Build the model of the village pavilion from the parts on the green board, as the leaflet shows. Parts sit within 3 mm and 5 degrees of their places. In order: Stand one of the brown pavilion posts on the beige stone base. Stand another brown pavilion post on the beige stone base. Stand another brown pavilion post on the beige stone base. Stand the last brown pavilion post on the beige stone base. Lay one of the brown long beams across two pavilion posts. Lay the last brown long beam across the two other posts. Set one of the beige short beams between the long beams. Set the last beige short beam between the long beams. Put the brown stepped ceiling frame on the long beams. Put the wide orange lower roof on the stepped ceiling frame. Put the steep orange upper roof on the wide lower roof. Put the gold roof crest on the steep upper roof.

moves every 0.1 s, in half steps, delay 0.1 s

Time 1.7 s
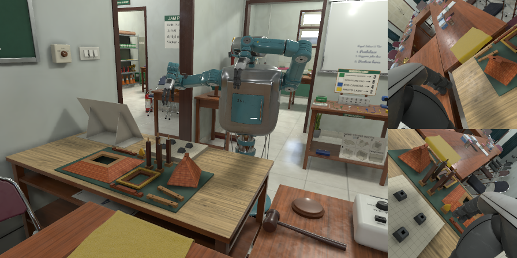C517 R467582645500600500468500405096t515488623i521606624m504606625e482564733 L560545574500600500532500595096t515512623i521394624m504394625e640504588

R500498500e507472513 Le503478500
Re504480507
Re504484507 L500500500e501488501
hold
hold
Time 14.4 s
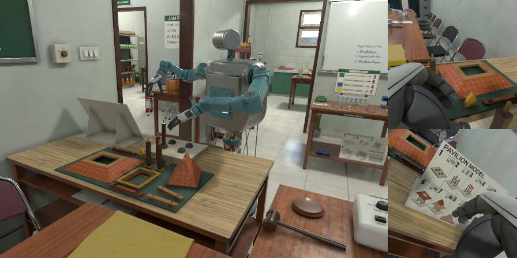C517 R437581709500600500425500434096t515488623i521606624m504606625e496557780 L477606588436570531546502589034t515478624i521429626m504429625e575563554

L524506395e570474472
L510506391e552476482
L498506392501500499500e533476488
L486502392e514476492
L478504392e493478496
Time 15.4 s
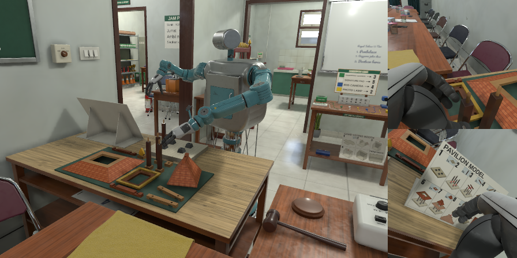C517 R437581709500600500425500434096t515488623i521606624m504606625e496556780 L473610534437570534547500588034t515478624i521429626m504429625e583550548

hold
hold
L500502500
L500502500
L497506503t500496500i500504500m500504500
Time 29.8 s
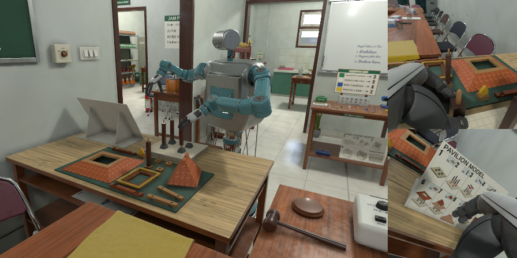C517 R437581709500600500425500434096t515488623i521606624m504606625e496557780 L489606589438572529542499591015t515470624i521440625m504439625e585567552

hold
L499504499
L497508497500502497500
L499510499
L500508500
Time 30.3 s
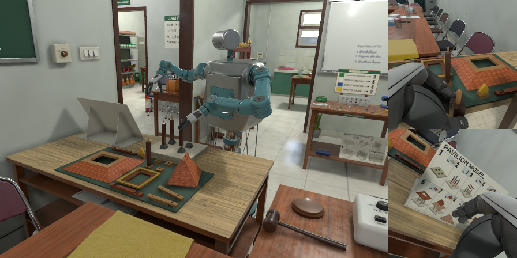C517 R437581709500600500425500434096t515488623i521606624m504606625e496557780 L489607589439573530543498590015t515470624i521440625m504439625e585567552

L500510500
L500510500
L500510500
L500512500
L500512500
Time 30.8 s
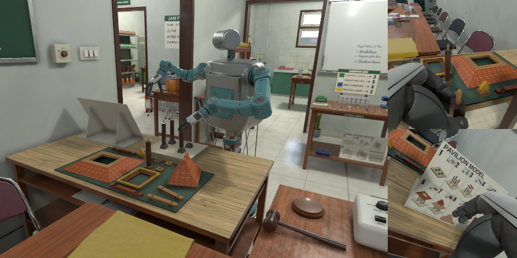C517 R437581709500600500425500434096t515488623i521606624m504606625e496557780 L489610589439573530543498590015t515470624i521440625m504439625e586569552

L501510501
L501506501
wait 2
Lt500497500i500502500
Lt500499500i500501500
L499502499t500501500i500499500m500499500
Lt500501500m500498500
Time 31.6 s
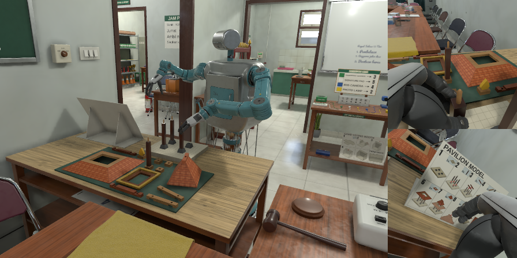C517 R437581709500600500425500434096t515488623i521606624m504606625e496557780 L489612589439573530543498590016t515470625i521440626m504439625e586570553

Lt500502500i500498500m500497500
Lt500503500i500497500m500497500
Lt500505500i500494500m500495500
Lt500503500i500494500
Lt500501500
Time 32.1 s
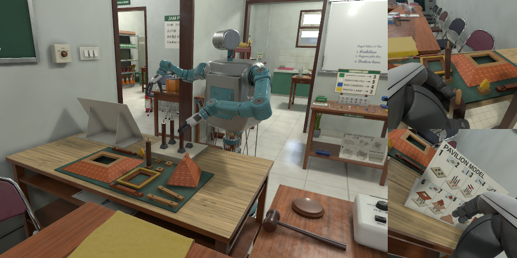C517 R437581709500600500425500434096t515488623i521606624m504606625e496557780 L489612589439573530543498590025t515474625i521435626m504434625e586570553

hold
L503498500t500501500i500498500m500498500
L513484493t500503500i500496500m500496500
L524468488e525476485
L526452487e525466482
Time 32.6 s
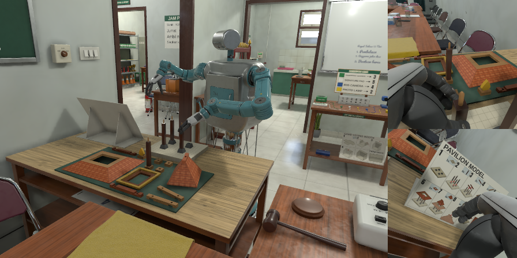C517 R437581709500600500425500434096t515488623i521606624m504606625e496557780 L491610588439573530543498590031t515476624i521430626m504430625e587569552

L519448482e523464484
L504466452500502503500e536466483
L488490420500504503500
L468510407500504503500
L448516409500504503500
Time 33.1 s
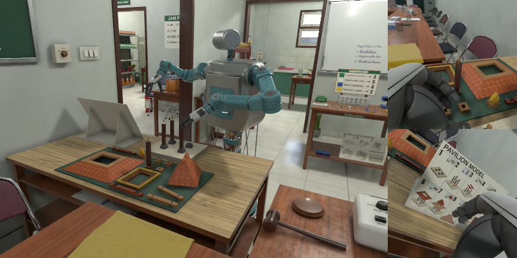C517 R437581709500600500425500434096t515488623i521606624m504606625e496557780 L492602575438572531544499590034t515478625i521428626m504428625e595561548

L433518414500504503500e473490501
L425516417e456488503
L422516420499502501500e442492508
L419514425499502501500e433492513
L416516428e423490520
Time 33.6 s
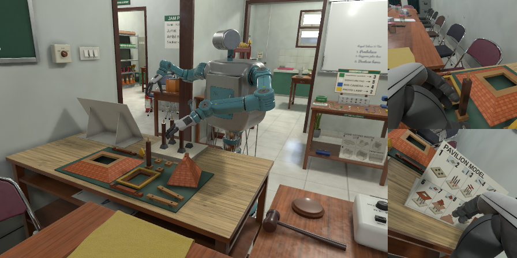C517 R437581709500600500425500434096t515488623i521606624m504606625e496557780 L474606553438571534547500588034t515478625i521428626m504428625e588558548

L417516432501502501500e413488527
L431518453e421494530
L447518473499500501500e438502531
L469514491e463504521
Le486502508
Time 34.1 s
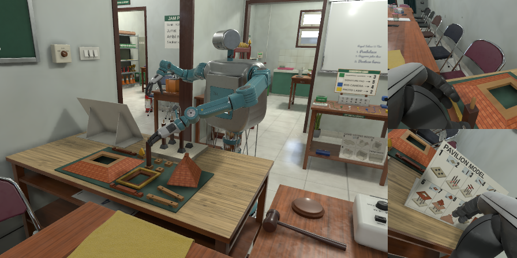C517 R437581709500600500425500434096t515488623i521606624m504606625e496557780 L456611540438570535549500587034t515478625i521428626m504428625e568556555

hold
hold
L493508504t500496500i500504500m500503500
L488518508i500503500m500501500
L484522509499498501500t500494499i500504499m500501500
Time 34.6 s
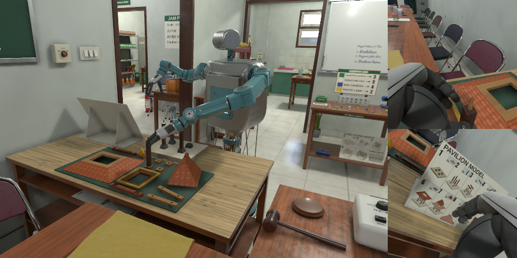C517 R437581709500600500425500434096t515488623i521606624m504606625e496557780 L455612540438570535549500587031t515476625i521430626m504430625e565556556

L481522509t500499500i500502500
L481520509t500496499i500504499m500502499
L484518509499500499500t500501500i500501500m500502500
L491512505t500498500i500501500m500501500
Lt500498500i500501500
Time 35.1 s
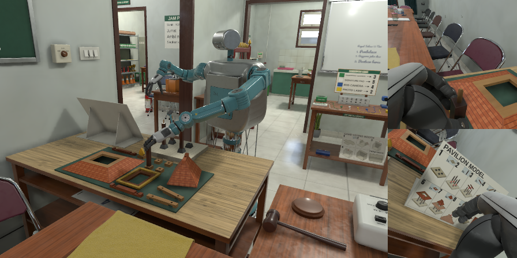C517 R437581709500600500425500434096t515488623i521606624m504606625e496557780 L451617542438571534548501588024t515472624i521434625m504431625e560561560

Lt500501500i500499500
Lt500499500i500502500m500502500
Lt500497500i500504500m500505500
hold
Li500504500m500505500
Lt500497500i500504500m500505500
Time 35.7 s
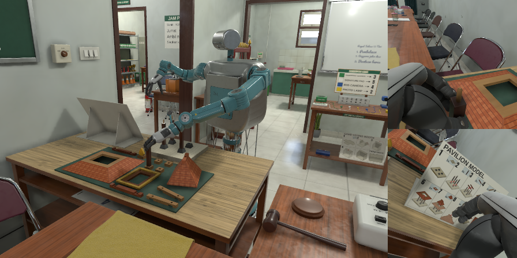C517 R437581709500600500425500434096t515488623i521606624m504606625e496557780 L451618542438571533548501588018t515469624i521437625m504435625e560561561

Lt500502500i500499500m500505500
Li500499500m500505500
Lt500497499i500502499m500500499
L500498500t500494499i500504499
L500486500m500498500
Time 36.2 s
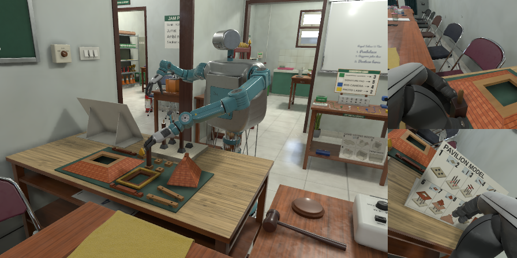C517 R437581709500600500425500434096t515488623i521606624m504606625e496557780 L451617542438571533548501588017t515471624i521438625m504440625e560561561

L500472500
L500464500m500501500
L500468500t500497499m500502499
L500480500
hold
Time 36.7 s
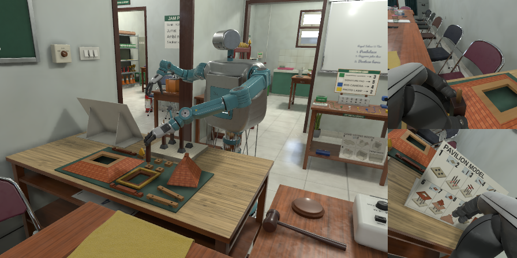C517 R437581709500600500425500434096t515488623i521606624m504606625e496557780 L450611542438571533548501588015t515469624i522439625m504438625e561558559

hold
hold
L504498519500502500500e504494496
L507496540500506500500
L512492565500510500500
